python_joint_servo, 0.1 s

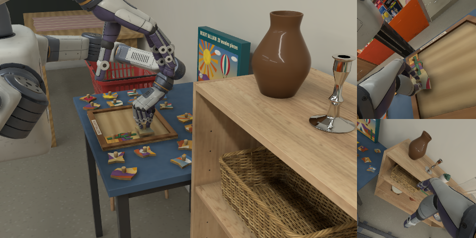R joints 52 132 -3 130 131 -75 27, 278 -333 419, 0 0 -100, 100 0 0, 96, tips 15 -12 123, 21 106 124, 4 106 125, -13 107 122, -28 104 102. L joints 77 40 -88 90 111 -105 -122, 450 201 47, 0 0 -100, 100 9 0, 1, tips 15 -35 124, 16 -58 125, 7 -45 63, -10 -43 56, -22 -42 51. Torso joints 600. Camera 108 -967 624, 34 84 -42, 93 -37 0
right.servo_j([0.899, 2.310, -0.060, 2.264, 2.288, -1.310, 0.473])
right.gripper.move(0.096)
right.move_thumb(0.015, -0.012, 0.123)
right.move_index(0.021, 0.106, 0.124)
right.move_middle(0.004, 0.106, 0.125)
right.move_ring(-0.013, 0.107, 0.122)
right.move_little(-0.028, 0.104, 0.102)
left.servo_j([1.342, 0.695, -1.528, 1.567, 1.933, -1.831, -2.131])
left.gripper.move(0.001)
left.move_thumb(0.015, -0.035, 0.124)
left.move_index(0.016, -0.058, 0.125)
left.move_middle(0.007, -0.045, 0.063)
left.move_ring(-0.010, -0.043, 0.056)
left.move_little(-0.022, -0.042, 0.051)
torso.move(0.600)

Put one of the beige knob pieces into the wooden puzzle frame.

left.servo_j([1.339, 0.698, -1.524, 1.562, 1.938, -1.823, -2.115])
left.gripper.move(0.000)
left.move_thumb(0.016, -0.043, 0.122)
left.move_index(0.017, -0.051, 0.123)
left.move_little(-0.021, -0.042, 0.051)
